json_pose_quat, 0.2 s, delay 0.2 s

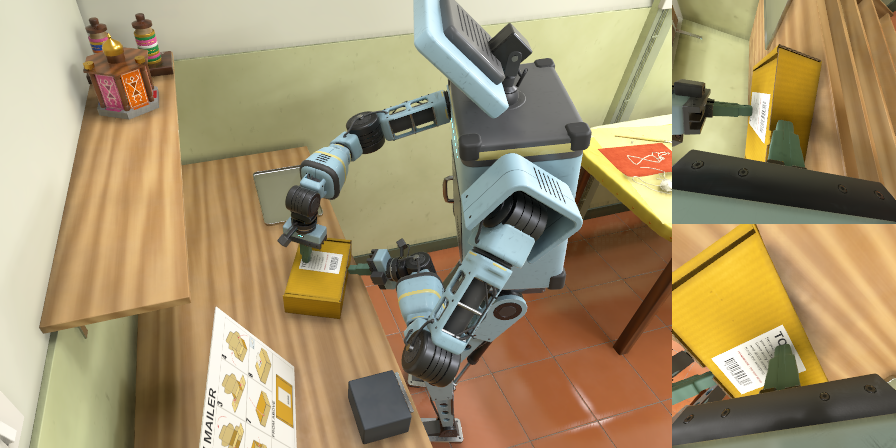R 475 58 86, 0 1 -100, 96 -29 0, 0. L 340 68 60, 87 -29 -41, -39 11 -91, 0. Base. Camera 297 1010 1095, 7 -74 -67, -100 -9 0
{"right": {"position": [0.475, 0.058, 0.086], "rotation": [0.001, -0.804, -0.595, -0.002], "gripper": 0.000}, "left": {"position": [0.340, 0.068, 0.060], "rotation": [0.316, -0.497, 0.675, -0.445], "gripper": 0.000}, "base": [0.000, 0.000, 0.000]}

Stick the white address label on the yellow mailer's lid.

{"right": {"position": [0.428, 0.061, 0.081], "rotation": [0.003, -0.804, -0.595, 0.000]}}
